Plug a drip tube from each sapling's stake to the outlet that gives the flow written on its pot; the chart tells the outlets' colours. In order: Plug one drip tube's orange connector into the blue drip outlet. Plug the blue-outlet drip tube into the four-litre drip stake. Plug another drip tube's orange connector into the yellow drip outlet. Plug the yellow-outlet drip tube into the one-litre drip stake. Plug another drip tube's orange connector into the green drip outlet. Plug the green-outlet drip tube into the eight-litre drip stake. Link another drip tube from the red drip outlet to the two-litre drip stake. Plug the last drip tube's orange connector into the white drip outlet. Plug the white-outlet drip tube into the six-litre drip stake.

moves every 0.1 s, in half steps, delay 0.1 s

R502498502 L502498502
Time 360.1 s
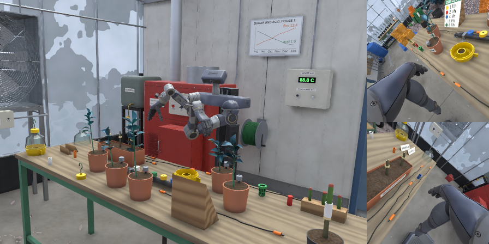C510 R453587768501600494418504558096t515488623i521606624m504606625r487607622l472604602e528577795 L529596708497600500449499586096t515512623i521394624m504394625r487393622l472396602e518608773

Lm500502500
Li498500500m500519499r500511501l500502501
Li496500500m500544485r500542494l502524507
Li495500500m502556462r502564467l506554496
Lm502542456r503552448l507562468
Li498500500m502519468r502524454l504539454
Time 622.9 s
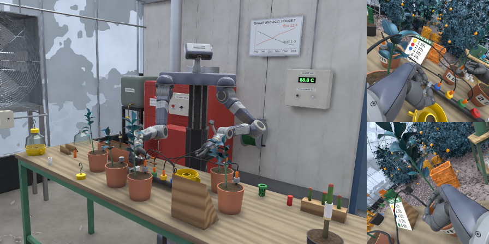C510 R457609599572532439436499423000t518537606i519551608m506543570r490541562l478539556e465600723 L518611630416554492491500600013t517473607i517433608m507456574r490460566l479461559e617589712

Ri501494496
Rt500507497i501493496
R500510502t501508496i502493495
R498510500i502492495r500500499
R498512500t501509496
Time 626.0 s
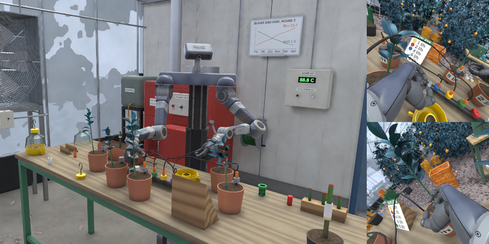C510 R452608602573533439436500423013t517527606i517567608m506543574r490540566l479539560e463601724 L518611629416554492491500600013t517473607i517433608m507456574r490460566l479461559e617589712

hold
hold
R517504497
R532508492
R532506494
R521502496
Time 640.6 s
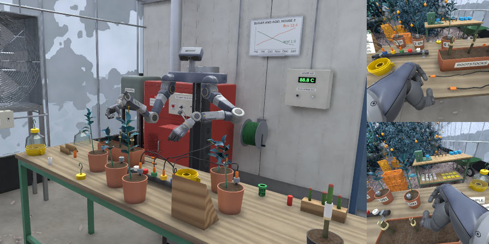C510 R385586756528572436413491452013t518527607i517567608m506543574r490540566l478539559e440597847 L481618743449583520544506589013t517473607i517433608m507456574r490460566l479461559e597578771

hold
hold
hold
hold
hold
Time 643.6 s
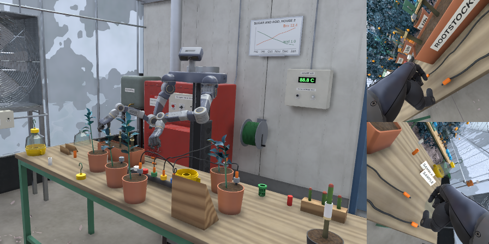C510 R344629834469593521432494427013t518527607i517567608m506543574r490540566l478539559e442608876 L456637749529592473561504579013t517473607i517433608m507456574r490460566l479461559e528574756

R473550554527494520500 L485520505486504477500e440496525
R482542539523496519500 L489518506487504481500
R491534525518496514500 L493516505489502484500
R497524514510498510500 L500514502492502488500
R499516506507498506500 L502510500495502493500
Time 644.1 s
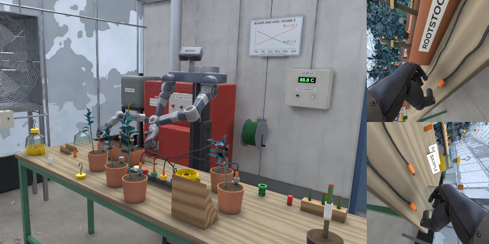C510 R337641846454580538436500423013t518527607i517567608m506543574r490540566l478539559e446610879 L453642750545581462564500577013t517473607i517433608m507456574r490460566l479461559e516574762

R502506502 L502504500497502495500
R502500500
hold
hold
hold
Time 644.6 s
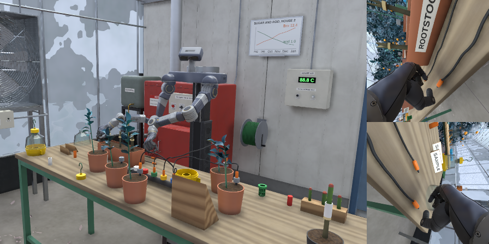C510 R337643846453579539437500423013t518527607i517567608m506543574r490540566l478539559e446610879 L453643750547579460565500576013t517473607i517433608m507456574r490460566l479461559e515574763

hold
R504496499 L504500499
R504494499
L504500499
hold
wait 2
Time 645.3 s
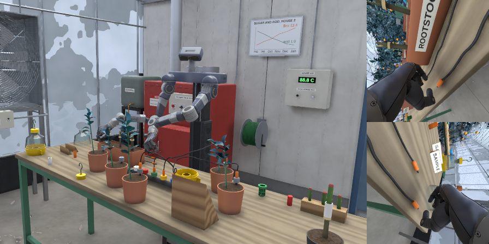C510 R337643846453579539437500423013t518527607i517567608m506543574r490540566l478539559e446610879 L453643750547579460565500576013t517473607i517433608m507456574r490460566l479461559e515575762

R504516499t499501499i500498499 L502516502t500499499i500502499
R507536497t500507497i501493497m500500498r500501498l500501499 L501536504t500494498i501506498m500500498r500500498l500500499
R507544497t500502499i501498499m500500499r500501500l501500500 L502544502t500498499i500503499m499500500r499500500l500501500
R504542499t501508498i501493498m500500498r500500498l501500499 L502540500t501493498i501506498m500500498r500500498l500500499
R502530500t500498502i499502502m500500501r500500501l500500501 L504530501t500502501i499498501m500500502r500500501l500500501
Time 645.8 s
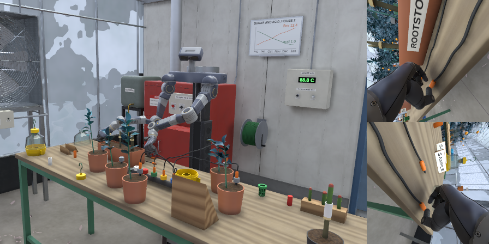C510 R338652846453579539437501423007t518531605i518563606m507543573r490541565l479539559e448611879 L453652750547578460564500576007t517469605i518437606m506456573r490460565l479461559e514579766

R502516500l500500501 L504518501
Ri499504502
R504500501 Li500498501
hold
Rt500499500
Rt500503500i500496500 Lt500497501i500503501
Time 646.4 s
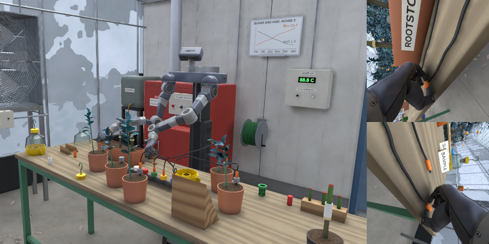C510 R338654846453579539437500423009t517530606i518565608m507543574r490541566l479539560e448611879 L453654750547579460565500576010t517471606i518436607m506456574r490460566l478461560e514580767

Rt500504500 Lt500496501i500504501
Ri500495500
Rt500503500i500495500 L502502500t501497500i501505500
Ri500495500 Lt501498500i501505500
Rt500499500i500497500 Lt501498500
Rt501505496i501493496m500500499r500500499l500500499 Lt501498498i501503498m500500499
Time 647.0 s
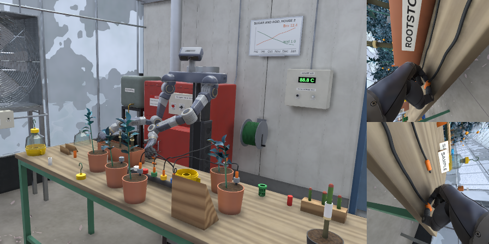C510 R338654845453579539437500422003t517534607i518559608m507543574r490541566l479539560e448611879 L453654750547579460564500576003t517467607i518441608m506456574r490460566l478461560e514580767

Rt502514491i503486491m500500497r500500497l500500497 Lt502489493i502511493m500500497r500500498l501500498
Rt503521487i504481487l501500497 Lt503482488i504517488r500500497
Rm500500497r500500497 Lt503480488i504519488m500500497l501500497
Rt503522487i504480486m500500497r500500497l501501497 Lt503479487i504520487m500500497r500500497
Ri504479486m500500497 Lm500500497r500500497l501500497
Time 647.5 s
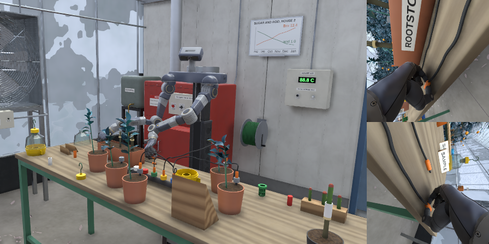C510 R338654846453579539437500423002t518534606i519559607m507543571r490540562l479539557e448611879 L453654750547579460564500576002t517466606i518441607m507456571r490460563l479461557e514580767

Rm500500497r500500497 Lt503479487m500500497
Rm500500497r500501497l500500498 Lm500500497r500500497l500500498
Lm500500497l500500498
Rt503523484i505478484m500500497r500501497l500500498 Lt503477485i504522485m500500497r500499497l500500498
R502496502t503525483i505477483m500500497l500501498 L504498503t503476484i504523484m500500497l500499498e496494497
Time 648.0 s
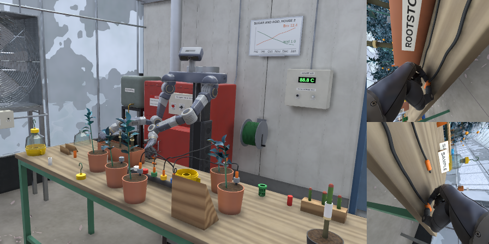C510 R338654845453579539437500422002t518534606i519558608m507543566r490541558l479540553e448611879 L453654750547579460564500576002t518466606i519441607m507456566r490460559l479461553e514580767

R502492502m500501498r500501498 L504494503
R502484500500500502500t503523485i505478484m500501498 L502486502i505523483m500499498r499499499l500499499
R502474500t502519488i504481487m500501498r500501498l500501499 L504476501t503479486i504520485m500499498r499499498l500499499
R505466505495500495500t502515491i503485490m500501498 L507468504505500505500t502483489i503516489m500499498l500499498
R509460508492500490500t501512493i502488493r499501499l500501499 L509462508510500512500t502487492i503513492m500499498r500499498
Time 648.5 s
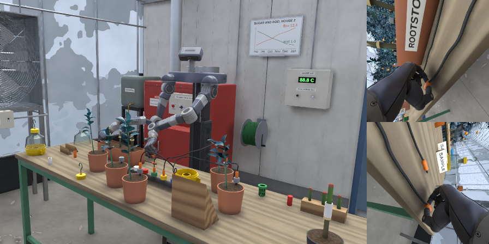C510 R338649846454580538437500423002t518534607i518558608m507545562r490542555l478542551e448611879 L453649751546580461565500576003t517466607i518442608m507455562r490459556l478459551e516577764

R511450506489500485500 L506452511513498517500t501489493i502511493r500499499l500499499
R514440503484500480500 L500442512514498519500r500498499e531480469
R513426496480500478500t501513493i503487492m500500501 L491428514518500522500e531474469
R512418492481500474500t501516491i503485490l500500501 L485418515522500525500m500500501r500499500e532476472
R506414489479500473500t502518489i504483488 L479416512522500525500e529480477
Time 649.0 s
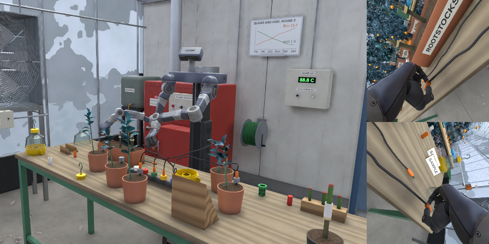C510 R341632845470592524437500423003t518534606i518558608m507545562r490543555l478542550e440608878 L451632755529592475564500577003t518466606i518442608m507454561r490457555l478458550e525572756

R503414486477500473500t502521487i504481486 L474416507521500527500t501487493i502512492e524484482
R498414481479500471500 L469416504523500527500t501489494i502511493e517482485
R494416480479500471500t502518489i503483488l501500500 L467418503523500527500e513482488
R492418478479500473500t501513493i502487492m500500499l501500499 L462420505521500527500l500500501e506484491
R493420476479500473500t502511494i502488493 L458420504521500527500
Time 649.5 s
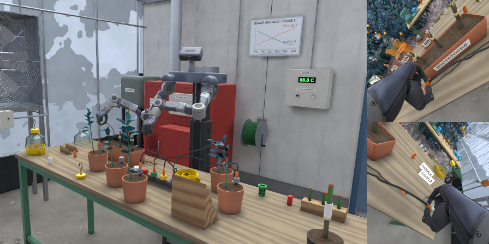C510 R341610839495600504437500423002t517534606i520558608m507545562r489543555l478542551e423596875 L441610757505600496564500577003t518466606i518442608m507454562r490457555l478458550e529567752

R493422474477500473500 L452424507521500527500
R493424474477500473500 L449426510521500527500
R493430474479498473500 L446432514523500527500e481488502
R493434476479500473500 L446438516523500527500
R496444481480500478500 L450446516520500524500
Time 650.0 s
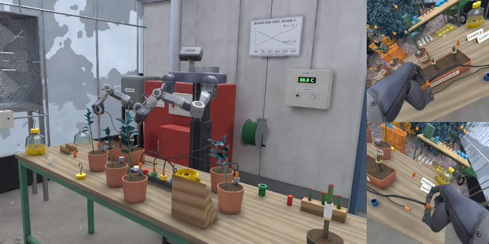C510 R339590831521596483437500422001t517535605i523557608m507545562r489543555l478542550e409578871 L424590761480596517564500577003t518466606i518442608m507454562r490457555l478458551e525565752

R499454485484500480500 L458456518516500522500
R500466490487500483500 L466466518513500519500
R502476492490500488500 L474476515509500514500
R503486496493502494500t503511495i498488492m500500501l500500501 L488488510507500507500
hold
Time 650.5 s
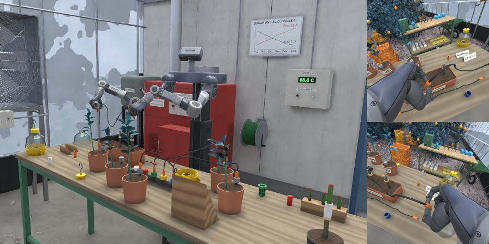C510 R338582828534590472437500423001t517535605i523557608m507545562r489543555l478542550e404570870 L415582765467590528564500577003t518466606i518442608m507454562r490457555l478458551e521565754

R504498501500500500500
hold
hold
hold
hold
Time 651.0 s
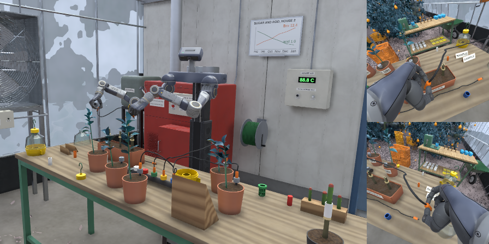C510 R338582828534590472437500423002t518535606i522558608m507545563r489543555l478542551e404570870 L415582765467590528564500577003t518466606i518442608m507454562r490457555l478458551e521565754

Rt504511495
R506500501
hold
hold
hold
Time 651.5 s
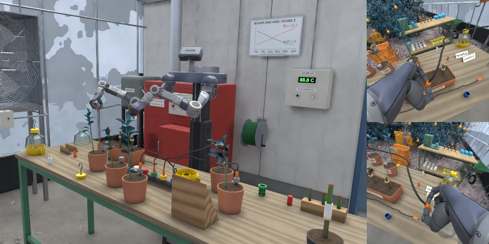C510 R339582828534590472437500423002t520534606i522557608m507545563r489543555l478542551e405570870 L415582765467590528564500577003t518466606i518442608m507454562r490457555l478458551e521565754

hold
hold
hold
hold
hold
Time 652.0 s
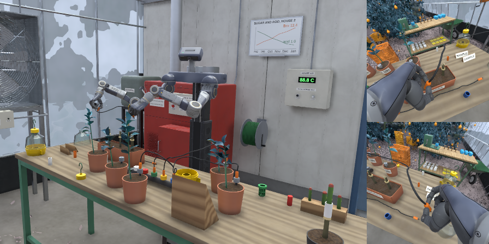C510 R339582828534590472437500423002t520534606i522557608m507545563r489543555l478542551e405570870 L415582765467590528564500577003t518466606i518442608m507454562r490457555l478458551e521565754

hold
hold
hold
hold
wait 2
R517500487498502500500 L509500496502496502500
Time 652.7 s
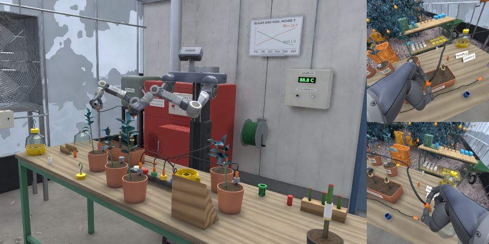C510 R339582828534590472437500423002t520534606i522557608m507545563r489543555l478542551e405570870 L415582765467590528564500577003t518466606i518442608m507454562r490457555l478458551e521565754

R532506472496504497500 L516504489501490506500
R547510460493506494500 L526506483502484509500
R556510454491508492500 L531508480504480511500e529522498
R567512452490510490500 L533512478505474513500e535528499
R573510452488512487500 L535514479507470516500
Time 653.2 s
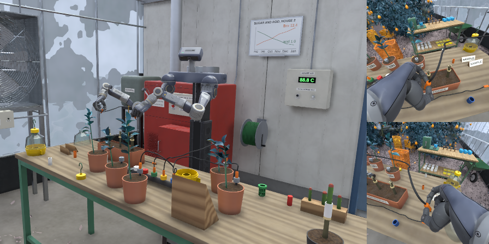C510 R351585817537586464432499427002t520534606i522557608m507545563r489543555l478542551e413582864 L420584760455586524550502586003t518466606i518442608m507454562r490457555l478458551e529571754

R577508454488514487500t502513493i499487491 L535512479507470516500
R582504457488514487500t502513494 L535512479505470515500
R586500458488512487500 L535512479505468515500
R588498459488512487500 L533512478505470515500
R583496462488510489500t502514493i499486490 L531512480505474515500
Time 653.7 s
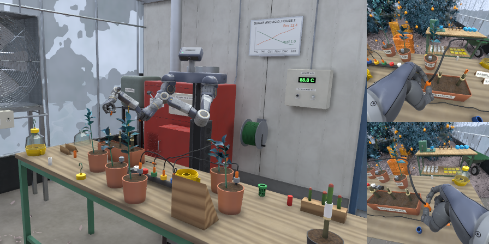C510 R373586804540576449422499437002t521534606i523557608m507545563r489543555l478542551e430597859 L428588753437576513523502597003t518466606i518442608m507454562r490457555l478458551e537583758

R572494468489508492500t502517491i500484488 L528510481506478511500e522524515
R559494473493506493500i500484489 L523508486504482509500e516514509
R545496480495506495500t501514493i502488493l501500500 L518506489501486506500
R524496491t500511494i502490494 L509504494
hold
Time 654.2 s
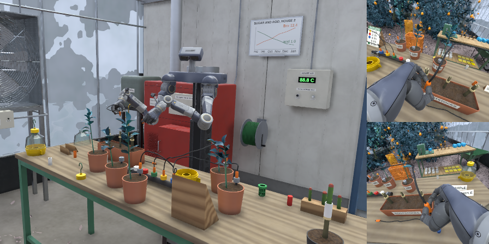C510 R387585797540571442418499442002t522534607i518557607m507545563r489543555l478542551e441603858 L433590749430571505508500600003t518466606i518442608m507454562r490457555l478458551e542588761

R502498500500498498500t499511494 L502498500500500500500
L502498502
Lt500489494i502512492l501500500
R502498502
hold
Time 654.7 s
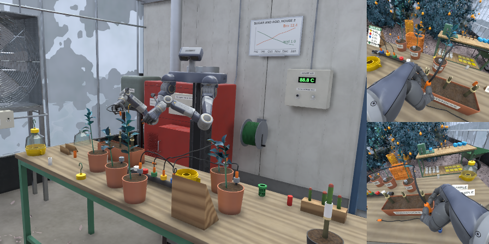C510 R387585797542571443419500441002t522534606i519557607m507545563r489543555l478542551e440603858 L433590749430571505508500600003t517466606i518442608m507454562r490457555l478458551e542588761

R500498502
hold
R500500502
hold
Rt498511494
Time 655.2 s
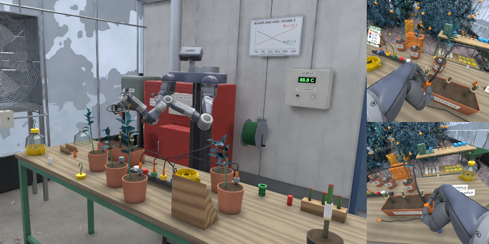C510 R387585797542571443419500441002t522534606i519557607m507545563r489543555l478542551e440602858 L433590749430571505508500600003t517466606i518442608m507454562r490457555l478458551e542588761

hold
hold
hold
hold
hold
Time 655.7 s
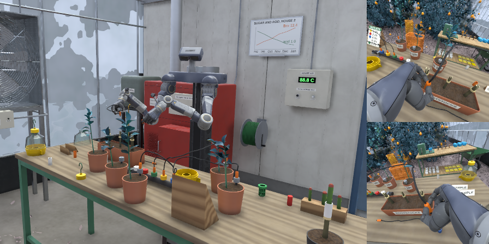C510 R387585797542571443419500442002t521534606i518557607m507545563r489543555l478542551e440602858 L433590749430571505508500600003t517466606i518442608m507454562r490457555l478458551e542588761

hold
hold
B505502504
Rt498511494 B513506511
B523510519
B531513526
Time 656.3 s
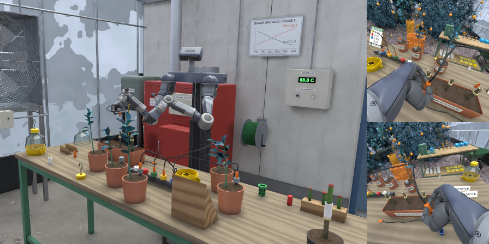C510 R387584788543570443421500439002t520534606i518557607m507545563r489543555l478542551e439602850 L435589742429571503505501600003t517466606i518442608m507454562r490457555l478458551e543588756

B538517532
B544520536
B548522539
R505496503 B550522542
B550523543
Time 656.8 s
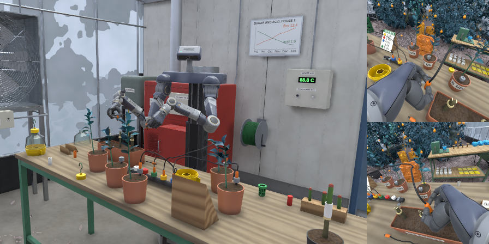C510 R394585742551571451430500428002t520534606i518558607m507545563r489543555l478542551e436602812 L448590703430571493491500600003t517466606i518442608m507454562r490457555l478458551e552588733

B549522541
B546521538
B541519535
B535516530
B527512524
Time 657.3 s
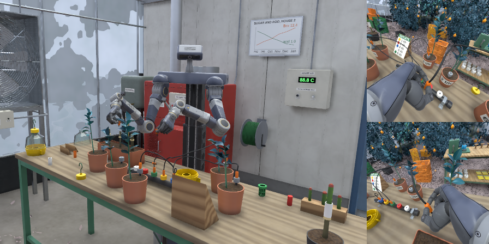C510 R407585698557571459441501419002t520534606i518558607m507545563r489543555l478542551e438603774 L466590667431571484477500597003t517466606i518442608m507454562r490457555l478458551e565588713

Rt498511494i502489493 B519508516
B510504508
hold
hold
hold
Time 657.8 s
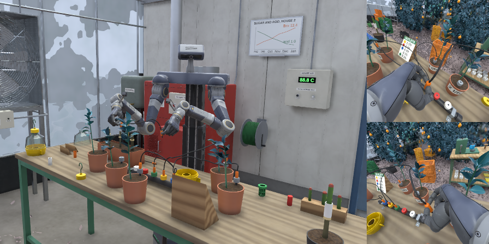C510 R411584690559571460444500417002t518534606i518558608m507545563r489543555l478542551e440603766 L470589661432571481474500596003t517466606i518442608m507454562r490457555l478458551e568588709

hold
hold
hold
hold
hold
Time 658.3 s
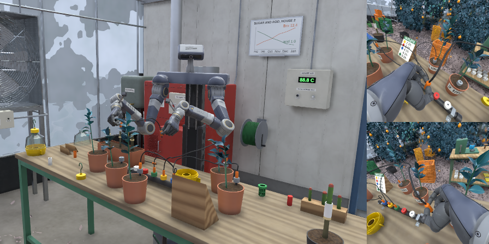C510 R410585690559571460444500417002t518534606i518558608m507545563r489543555l478542551e440602766 L470590661432571481474500596003t517466606i518442608m507454562r490457555l478458551e568588709

hold
hold
hold
R495508505498498498500 L496516497500500502500
R489516512 L493534494499498504500
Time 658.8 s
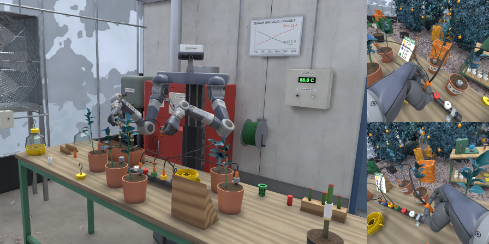C510 R410585690559570460444500417002t518534606i518558608m507545563r489543555l478542551e440603766 L470591660432570481474500596003t517466606i518442608m507454562r490457555l478458551e568588709

R484522519497496495500 L489550492497496505500
R480528520494494491500 L486562491496496507500e497526524
R475536523492494488500 L482576486498496510500t501489495e494528527
R472540527492494488500 L481584484498494510500e490530531
R472540527492492488500 L481584484496494509500t501488494i503513491e486528530
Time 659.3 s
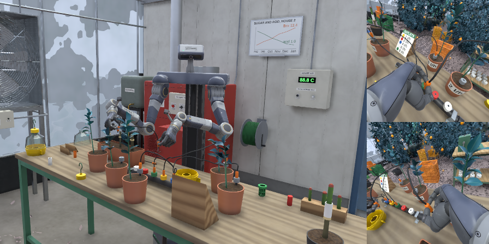C510 R404594696567562460448500414002t518534606i518558608m507545563r489543555l478542551e439605770 L465609656428565477470500595003t517466606i518442608m507454562r490457555l478458551e567596717

R475536523494492491500 L482578486496494509500t501485492i503515489e483522525
R478530520496494491500 L486566489496494509500t502483490i504517487e484516519
R482526517495496493500 L489554492496496507500t503480488i505519485
R489518514 L493540493t503481489i504519486
R494512511498498498500 L495528495500498502500t502485492i503516489m500500499l500500499
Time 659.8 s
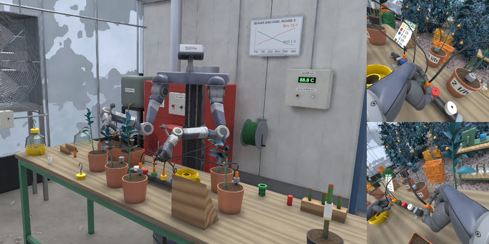C510 R398602701573555461453500412002t518534606i518558608m507545563r489543555l478542551e437605772 L460627653424559473466500594003t517466606i518442608m507454562r490457555l478458551e563601722

R497506505 L500512498t501489495i503512492
hold
L502498500m500500501
R504496503
hold
